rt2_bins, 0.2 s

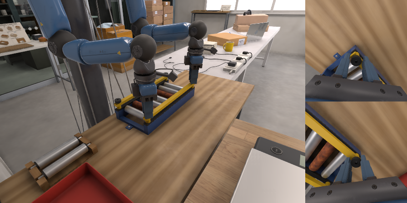R 442 -128 93, 0 0 -100, 79 -61 0, 26. L 449 212 94, 0 0 -100, 62 -78 0, 34. Base. Camera 766 -497 435, -54 66 -52, 79 61 -4

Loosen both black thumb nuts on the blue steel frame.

0 128 128 128 128 128 128 218 128 128 128 128 128 128 214 128 128 128
